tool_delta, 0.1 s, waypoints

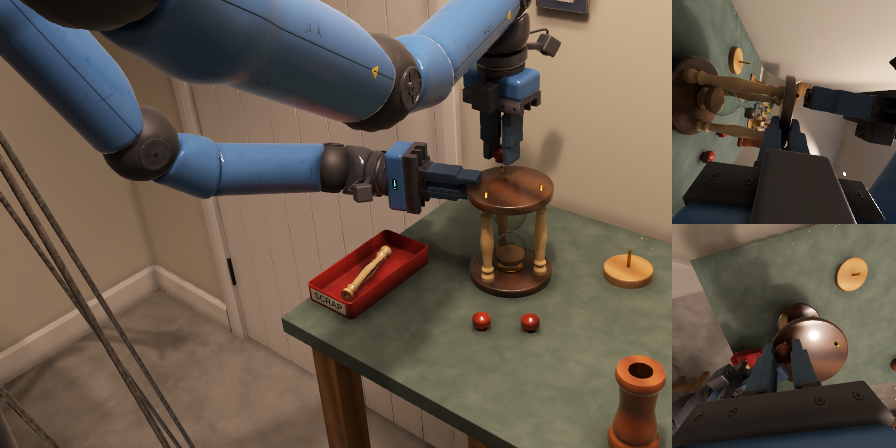R 173 533 1021, 0 100 0, 69 0 -72, 23. L 126 571 1001, 90 0 -44, 0 -100 0, 13. Base. Camera 718, -6 52 85, 99 12 0

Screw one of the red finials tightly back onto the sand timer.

R500500513500501501478 L500500500500500500487 B500500500
